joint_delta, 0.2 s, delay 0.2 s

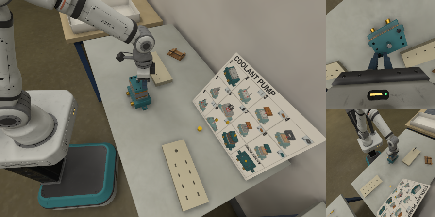R joints -19 20 110 0 50 21, 516 152 125, 0 0 -100, 4 100 0, 15. Torso joints 485. Base. Camera 526 -362 693, 9 56 -83, 100 -8 5

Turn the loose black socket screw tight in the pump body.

R509494508506497488497 B500500500
